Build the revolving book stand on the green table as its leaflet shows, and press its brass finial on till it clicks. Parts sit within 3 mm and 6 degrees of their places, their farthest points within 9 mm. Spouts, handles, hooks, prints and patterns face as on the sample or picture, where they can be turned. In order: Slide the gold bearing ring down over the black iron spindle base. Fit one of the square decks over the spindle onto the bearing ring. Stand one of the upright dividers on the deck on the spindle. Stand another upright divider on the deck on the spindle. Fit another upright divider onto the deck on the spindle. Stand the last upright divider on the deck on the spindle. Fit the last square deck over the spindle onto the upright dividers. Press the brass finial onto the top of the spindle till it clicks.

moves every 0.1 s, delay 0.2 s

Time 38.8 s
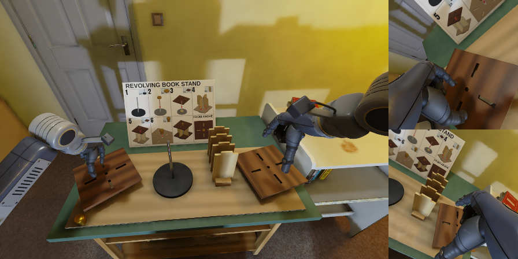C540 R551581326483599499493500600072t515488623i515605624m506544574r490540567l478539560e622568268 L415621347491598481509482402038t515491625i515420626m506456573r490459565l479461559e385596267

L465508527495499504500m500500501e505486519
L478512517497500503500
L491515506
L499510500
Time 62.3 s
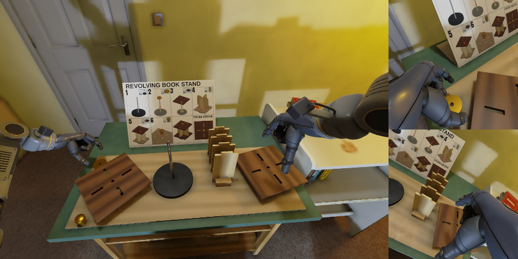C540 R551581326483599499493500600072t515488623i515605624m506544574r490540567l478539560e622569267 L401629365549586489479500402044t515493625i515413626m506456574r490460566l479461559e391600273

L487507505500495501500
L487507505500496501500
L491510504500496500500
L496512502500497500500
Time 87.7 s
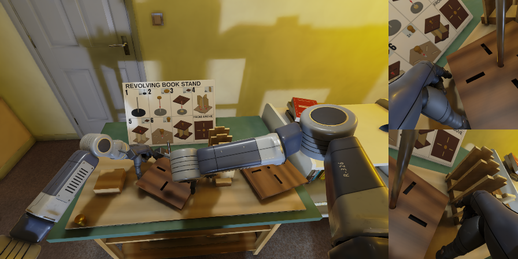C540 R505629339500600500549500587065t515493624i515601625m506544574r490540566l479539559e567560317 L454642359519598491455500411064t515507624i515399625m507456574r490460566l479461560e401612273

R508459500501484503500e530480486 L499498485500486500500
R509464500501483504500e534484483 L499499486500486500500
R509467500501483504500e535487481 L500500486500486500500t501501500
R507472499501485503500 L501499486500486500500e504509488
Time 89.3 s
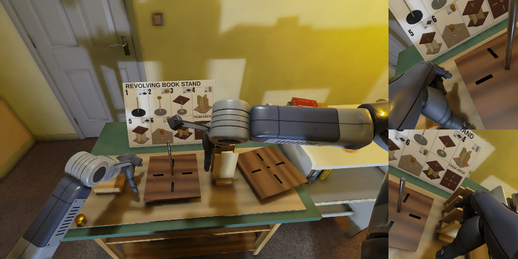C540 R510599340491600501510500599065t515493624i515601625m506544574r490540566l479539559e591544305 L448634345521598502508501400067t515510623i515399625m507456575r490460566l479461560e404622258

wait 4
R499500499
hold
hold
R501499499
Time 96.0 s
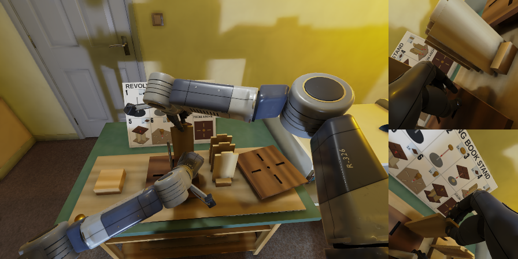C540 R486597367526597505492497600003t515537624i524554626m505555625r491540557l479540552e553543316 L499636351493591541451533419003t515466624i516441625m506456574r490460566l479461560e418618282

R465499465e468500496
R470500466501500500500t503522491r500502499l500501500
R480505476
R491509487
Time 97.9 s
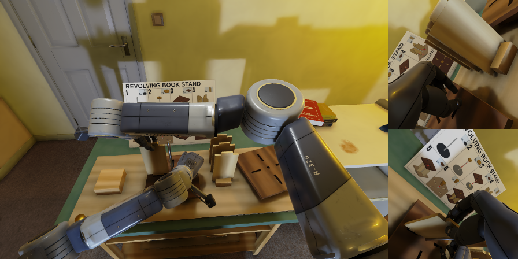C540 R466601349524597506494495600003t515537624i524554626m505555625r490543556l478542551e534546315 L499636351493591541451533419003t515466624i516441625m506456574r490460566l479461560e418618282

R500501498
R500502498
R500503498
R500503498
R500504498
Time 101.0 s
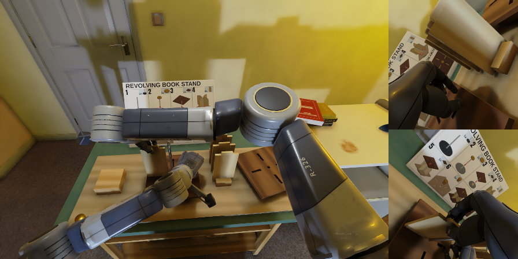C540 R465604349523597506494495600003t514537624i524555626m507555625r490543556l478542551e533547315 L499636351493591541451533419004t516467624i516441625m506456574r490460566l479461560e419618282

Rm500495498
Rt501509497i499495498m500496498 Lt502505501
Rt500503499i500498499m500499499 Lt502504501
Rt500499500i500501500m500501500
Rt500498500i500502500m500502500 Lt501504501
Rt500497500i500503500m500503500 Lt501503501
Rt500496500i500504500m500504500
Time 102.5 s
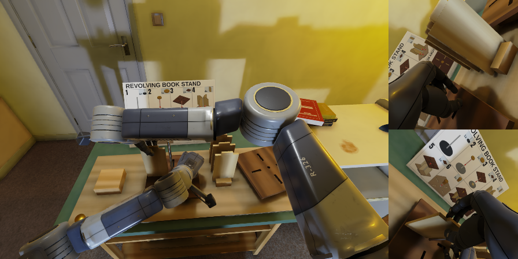C540 R465604349523597506494495600016t515531624i524562626m507562625r490542563l478539556e534547315 L499636351493591541451533419005t516468625i516441625m506456574r490460566l479461560e419618282

R514470503500499501500r500500502l500500502e516483499 L483492466491499495500e484505482
R529475509499499504500r500499501e535487502 L473497460488499493500e478509470
R545485515498500505500r500499501l501500501e552493504 L467499463486499492500e475508464
R554495519498500506500e559499502 L468503473487499493500t499499499e478506464
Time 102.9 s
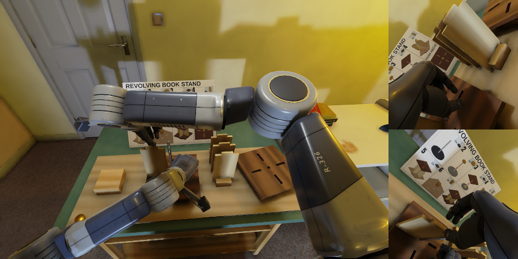C540 R469593350522597506493495600016t515531624i524562626m507562625r490541565l478539558e537542315 L494632341498594533454528416004t516467625i516441625m506456574r490460566l479461560e415618278

R555502520498500506500e560503498 L472507484489499494500e483504469
R554508519498499506500e558508494 L483510492t499500500e490503479
R553511518498499506500e556511490 L495511497498500499500
R553513518499500505500e552514487 L500508499
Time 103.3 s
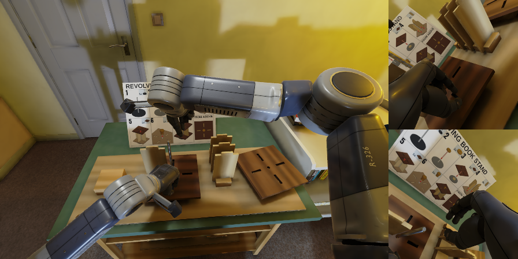C540 R491592359513599504494497600016t515531624i524562626m507562625r490540566l479539559e561541315 L481634331507598517458518411002t515466624i516441625m506456574r490460566l479461560e406621263

R553514518499500505500e547517485
R551512517498500506500e544516482
R547511516499500505500
R533512511499499503500
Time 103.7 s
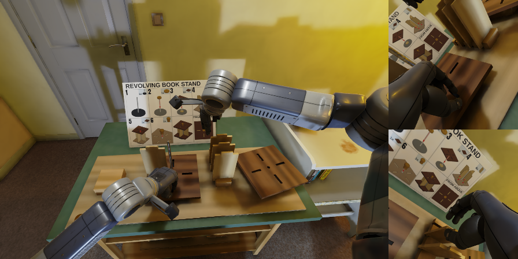C540 R514598367505600501493499600016t515531624i524562626m507562625r490540566l479539559e584546309 L481636330508598516457518411003t515466625i516441625m506456574r490460566l479461560e405622260

R517513505500499502500
R506508502
R501503500
hold
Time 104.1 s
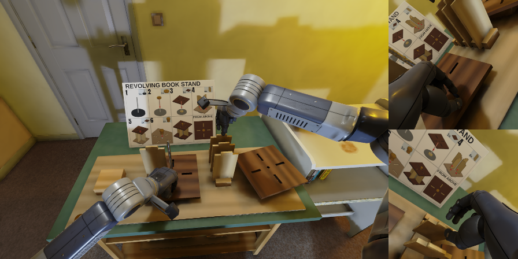C540 R526603371500600500492500600016t515531624i524562626m507562625r490540566l479539559e596552303 L480636330508598516457518411003t515466625i516441625m506456574r490460566l479461560e405622260

hold
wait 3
R499499498
hold
hold
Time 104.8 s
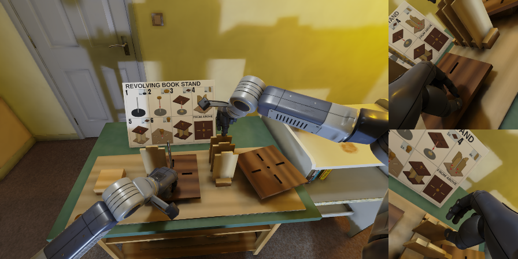C540 R526603371500600500492500600016t515531624i524562626m507562625r490540566l479539559e596553303 L481636330508598516457518411003t515466625i516441625m506456574r490460566l479461560e405622260

hold
R500503499
R500508499
R500512499
R500513499t500503500i499495499m500496500e498504502
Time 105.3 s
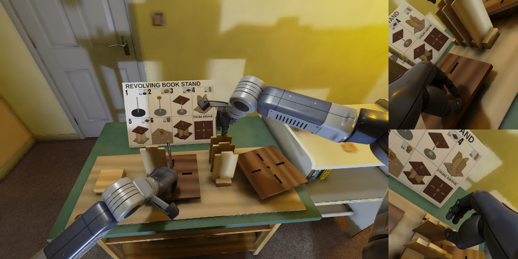C540 R526604371500600500492500600016t515531624i524562626m507562625r490540566l479539559e596553303 L481636331508598516457518411003t515466625i516441625m506456574r490460566l479461560e405622260

R500512499t500504500i499494499m500495500
R500510499i500495500
Rt500503500i500496500m500495500
Rt500503500i500496500m500495500
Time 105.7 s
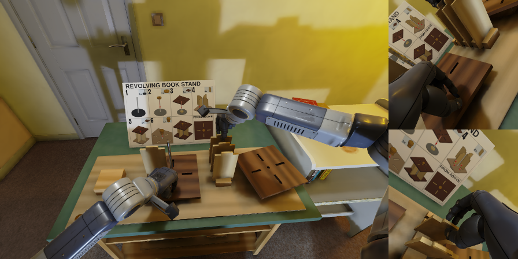C540 R526609371500600500492500600011t515533624i524559625m507559625r490540566l479539559e596555304 L481636330508598516457518411003t515466625i516441625m506456574r490460566l479461560e405622260

Rt500499500i500495500m500495500
R500498499t501503499i499499499m499498499
R500492499t502513496i499496498m499496497r500500498l500500499
R500484499t503523492i498494497m499493496r500500497l500500497
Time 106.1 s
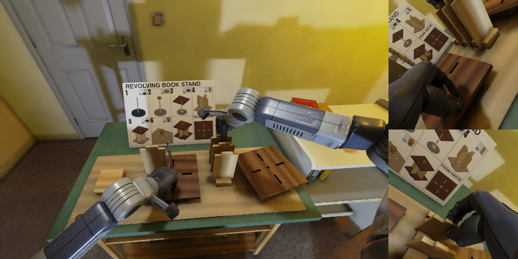C540 R526611371500600500492500600006t515534625i524555626m507554626r490540566l479539559e596556304 L481637331508598516457518411003t515466625i516441625m506456574r490460566l479461560e405622260

R498473498500499500500t503523491i498491496m499491495
R496467498500496500500t502521492i498489496m499490495r500500497e498486499
R490476497500490500500m499489495r500500497l501501498e498492500
R485490497500485500500l501501498e499501501
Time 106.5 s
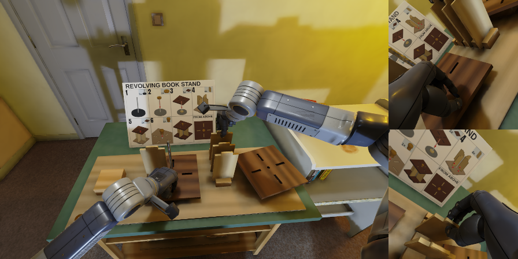C540 R526604371500600500492500600003t515537624i524555625m506555625r490540563l479539557e596554303 L481637330508598516457518411003t515466625i516441625m506456574r490460566l479461560e405622260

R483498497500482501500r500500497l501501498e499506502
R483499497501482501500m500489494l500500498
R483499497501482500500r500501497l500500498
R483499497501482500500
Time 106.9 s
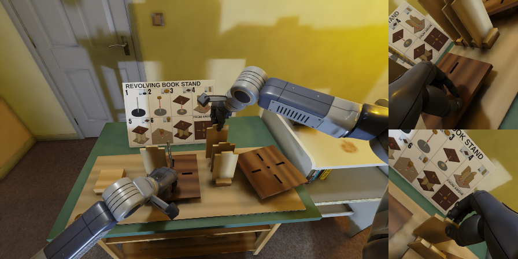C540 R520598370500600500472500596003t515537624i524554625m505554625r490540560l479540554e596552304 L481636331508598516457518411003t515466625i516441625m506456574r490460566l479461560e405622260

R483498498500482501500l500501498
R483498498500482501500r499501498
R483498498501482501500
R483499497501482501500e490507507
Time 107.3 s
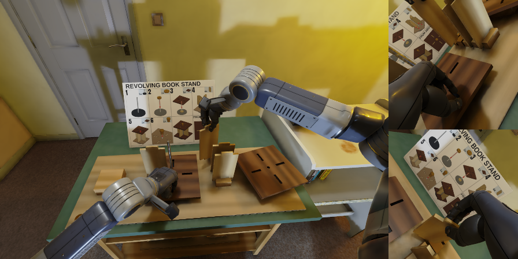C540 R513598369499600501447499585003t515537624i524554625m506554625r490541558l479541552e594557306 L481636331508598516457518411003t515466625i516441625m506456574r490460566l479461560e405622260

R483499498500482501500
R482498498500481500500
R482498497501481500500
R482499497501482501500
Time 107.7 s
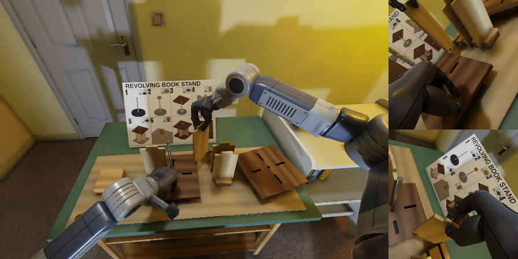C540 R505597369497600501426498567003t515537624i524554625m506554625r490542556l478541551e590560308 L481636330508598516457518411003t515466625i516441625m506456574r490460566l479461560e405622260

R481499496501482501500
R480498496501482501500
R480498496500482500500e478501509
R479499495500482500500
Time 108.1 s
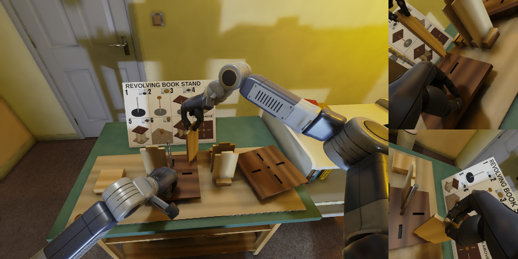C540 R497597368496600501410496544003t515537624i524554625m506554625r490542556l478541551e583564312 L481636330508598516457518411003t515466625i516441625m506456574r490460566l479461560e405622260

R478499494501482500500
R478499493501482500500
R478498492501483501500
R480499492500484501500
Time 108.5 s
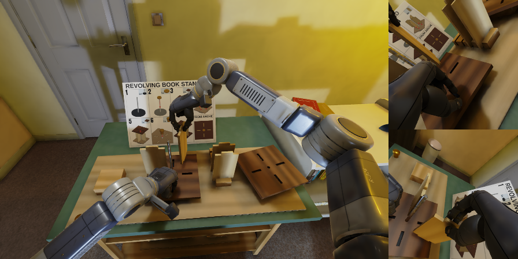C540 R488597367496600500402496518003t515537624i524554625m506554625r490542556l478541551e573565316 L481636330508598516457518411003t515466625i516441625m506456574r490460566l479461560e405622260

R486505494500489500500
R493509497500494500500
R498507499
hold
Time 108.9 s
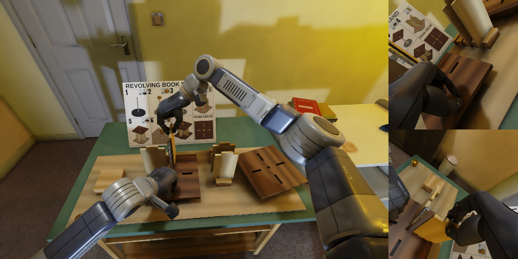C540 R479597364495600500400495496003t515537624i524554625m506554625r490542556l478541551e563566318 L481636330508598516457518411003t515466625i516441625m506456574r490460566l479461560e405622260

hold
R501499498
hold
hold
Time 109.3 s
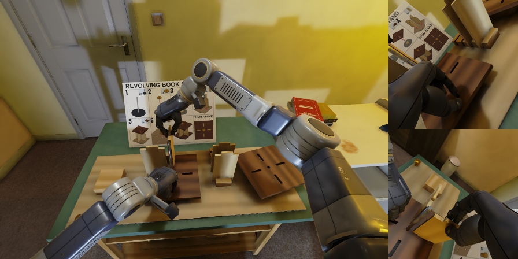C540 R478599364495600499400495494003t515537624i524554625m506554625r490542556l478541551e561567318 L481636330508598516457518411003t515466625i516441625m506456574r490460566l479461560e405622260

R500501499
R500503498501500501500
hold
Rt501521491r500501499
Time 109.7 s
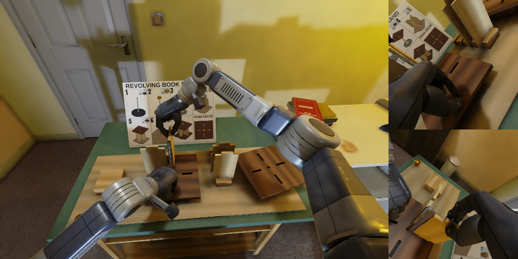C540 R478600364495600500400495494003t515537624i524554625m506554625r490542556l478541551e562567318 L481636330508598516457518411003t515466625i516441625m506456574r490460566l479461560e405622260

hold
hold
R500500498
R500501498
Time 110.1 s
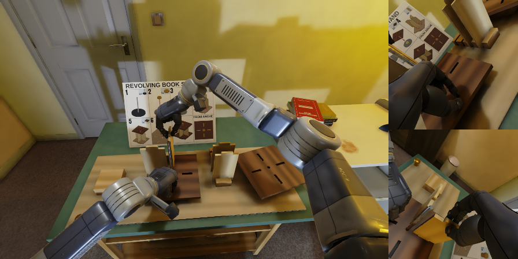C540 R478600364495600500400495494003t515537624i524554625m506554625r490542556l478541551e562568318 L481636330508598516457518411003t515466625i516441625m506456574r490460566l479461560e405622260

R500502498
R500503499e499500500
R500504499e498499501
R501504499e500501500
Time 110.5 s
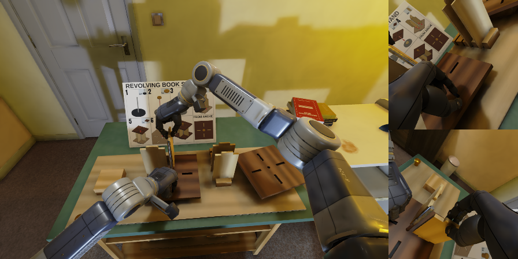C540 R478601363495600500400495494003t515537624i524554625m506554625r490543556l478541551e563569318 L481636330508598516457518411003t515466625i516441625m506456574r490460566l479461560e405622260

R501503499
hold
hold
R501503499t502526489i496486494m499487493 L500501499
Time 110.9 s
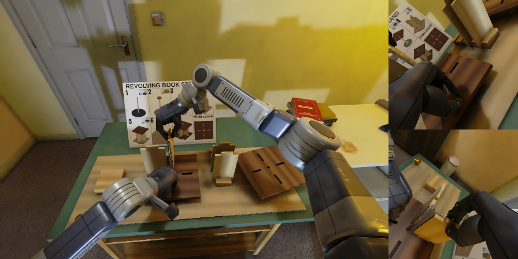C540 R478602364494600500400494494002t515537624i524554625m506554625r490543556l478541551e563569318 L481636331508598516457518411003t515466625i516441625m506456574r490460566l479461560e405622260

R501505499t502528488i496485493m499486492 L500502499
R501506499 L500502499
R501508500t503528487 L500502500
R501509500 L500503500
R501510500
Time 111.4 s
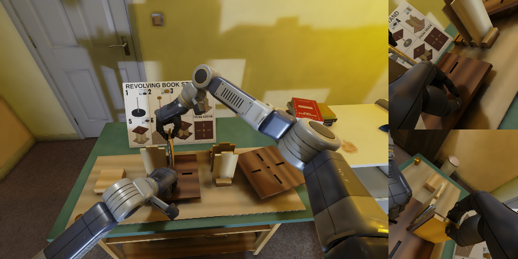C540 R478603364494600501400494494002t515537624i525553625m509554625r490543556l478541551e563569318 L481637331508598516457518411002t515466624i516441625m506456574r490460566l479461560e405623260

R501511500 L500504500t500501500
R501511500
R501511500 L500504500t499502500
R501513500 L501505500t499503500
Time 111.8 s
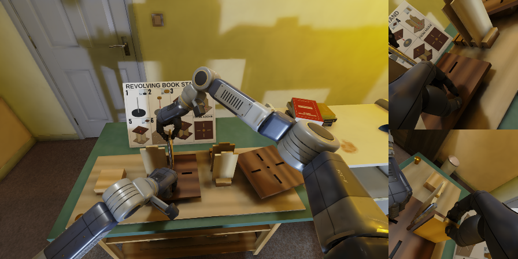C540 R478605364494600501400494494002t515537624i525553625m509554625r490543556l478541551e563570319 L480637331508598516457518411001t515464624i516441625m506456574r490460566l479461560e405623260

Rt504529487i496487494 Lt499504501
L500504501t498505501
Lt498505502
Lt498506502
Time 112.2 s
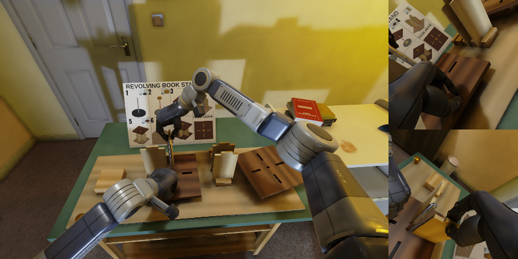C540 R478605365493600501400493494002t515537623i525553625m509554625r490543556l478541551e562571319 L481637331508598516457518411000t516463623i516441625m506456574r490460566l479461560e405623260

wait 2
Lt497506502
R502511500t503526489i495489495m496488494
R502508500t502522491i496491496m496490495 L500503501t497507502
R502504500t502518493i496492497m497491496 L500502501
R502501500t502516494i498493497m499491496 L500501500
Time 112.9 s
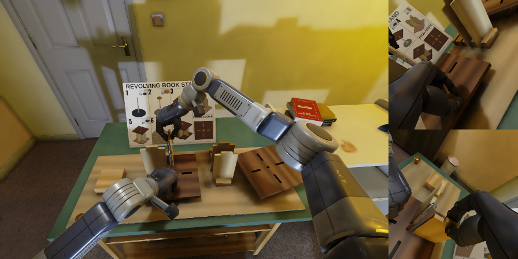C540 R478605365494600501400494494002t515537623i524554625m508554625r490543556l478541551e562571319 L481637331508598516457518411001t515464624i516441625m506456574r490460566l479461560e405623260

R502499500t502514495m500492496 L500500499t499506501
Rt502513496i499493498m499493497 Lt500506501
R501499499t502512496i499494498m499493497
Rt501512496
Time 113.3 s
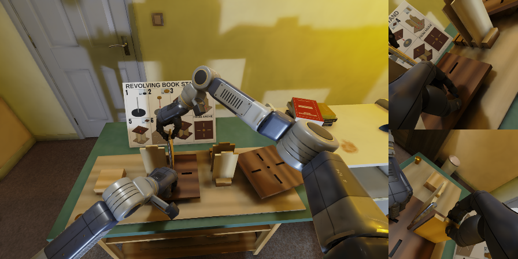C540 R478604364495600500400495494003t515537624i524554625m507555625r490543556l478541551e562570318 L481637331508598516457518411003t513467625i516441625m506456574r490460566l479461560e405622260

Rm500494497 Lt501504500
Rt501511497 Lt502503500
Ri499495498
Rt500505499i499498499m500497499 Lt502502500
Rt500500499i500501500m499500500 Lt502501500
Rt500499500i500502500m499502500
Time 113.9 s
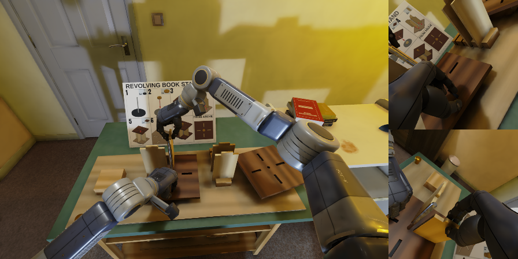C540 R478604364495600500400495494004t515536624i524554625m507555625r490543556l478541551e563570318 L481637330508598516457518411005t514469625i516441625m506456574r490460566l479461560e405623260

Rt500497500i500503500m500503500 Lt502500501
Rt500496500i500504500m500504500 Lt501500501
Lt501499501
Rt500499500i500504500m500504500r500499502l500499502
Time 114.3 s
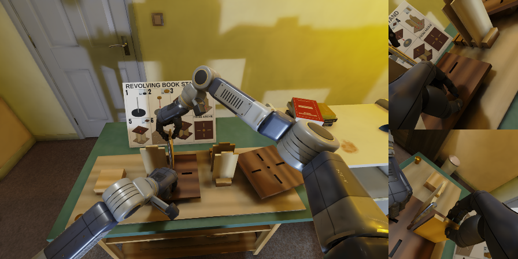C540 R478604364495600500400495494009t514534624i524557625m506557626r490543556l478541551e563570318 L481637330508598516457518411005t516468625i516441625m506456574r490460566l479461560e405623260

Rr500498506l501497503
Rr500499504l500498505
Rr500499503l500499503 Lt499499499
R500495499r500499505l500500502 L500496500
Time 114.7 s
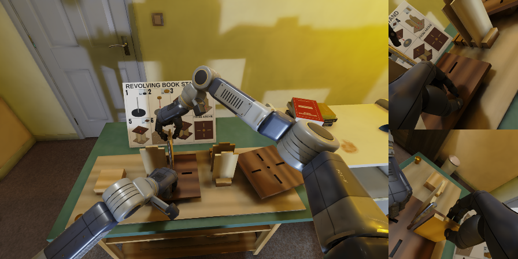C540 R478604364495600500400495494015t514532624i524561625m506562626r490541559l479539553e563570318 L481637330508598516457517411004t516467625i516441625m506456574r490460566l479461560e405623260

R500488499r500499505l501500502 L499489499
R502480499500501500500e499488501 L488487496499502500500
R505474498500503500500l501500502e504484500 L472490493498505500500
R510479497500508500500r500500501l500500502 L459494494497508500500
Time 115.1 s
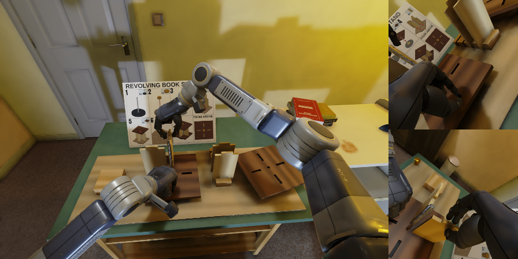C540 R478601364494600500400495494015t514532624i524562625m506562626r490540565l479539557e562569318 L480634330508598515457517411003t515466624i516441625m506456574r490460566l479461560e405622261

R515492497500514500500 L453497496496509500500
R519501498499517499500 L451500503495510500500
R520502497499518500500l500500501 L453501512495511500500
R520502497499518500500e528497491 L457500521495512499500
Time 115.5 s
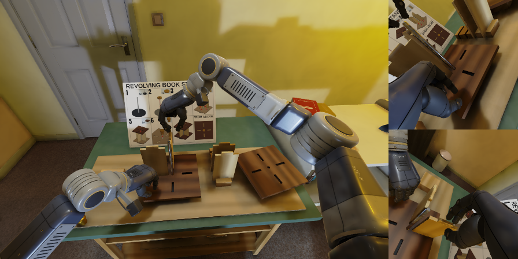C540 R483595364495600501401495509015t514532624i524562625m506562626r490540566l478539559e569565317 L462632329509599510447513416003t515466624i516441625m506456574r490460566l479461560e395616252

R520503497499518500500e526494491 L462499530494513499500
R520502498500518499500 L475499538494514500500
R520502498500518499500 L491500544494514500500
R521503497499518500500 L511500543494514500500
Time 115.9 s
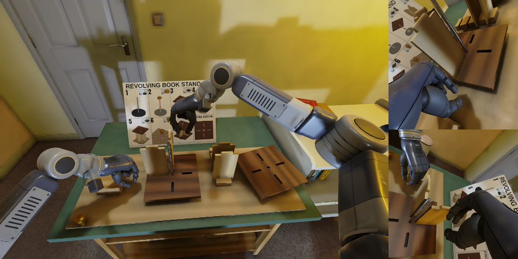C540 R492596363496600501407496536015t514532624i524562625m506562626r490540566l478539560e580564314 L444632339511599499433507426003t515466624i516441625m506456574r490460566l479461560e387607253

R520502497499518500500 L528500537495512500500e520480556
R520501497500518499500 L536502528496510500500e523484546
R520501497500518499500 L535505519497507500500
R520502496499518500500e512488491 L525509511499504500500
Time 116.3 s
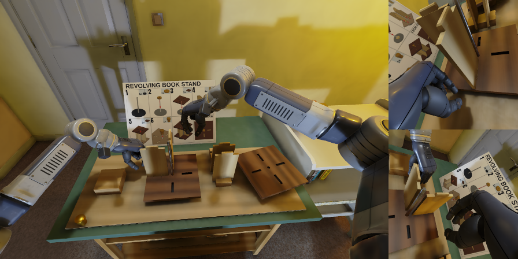C540 R500597362497600501420497560015t514532624i524562625m506562626r490540566l478539560e589561309 L450632356510599488419501441003t515466624i516441625m506456574r490460566l479461560e392597276

R519502497499518500500 L511512504500502500500
R519502497499518499500 L502510499
R519502497499518499500
R519502497500518499500 L499500499
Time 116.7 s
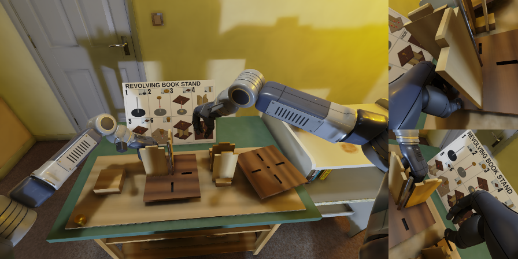C540 R509598361498600501439498579015t514532624i524562625m506562626r490540566l478539560e595556304 L459636360509598485416500446003t515466624i516441625m506456574r490460566l479461560e399595286

R519502497500518499500
R519501498500518500500e504492495
R519502498499518500500e503489495
R519502497499518499500e503492496
